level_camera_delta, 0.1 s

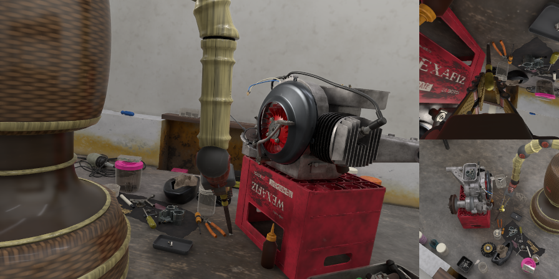R 76 340 942, 18 56 81, -96 26 3, 21. Camera 538, 2 18 98, 100 -10 0

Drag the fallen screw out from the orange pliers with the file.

R500500501500500500480
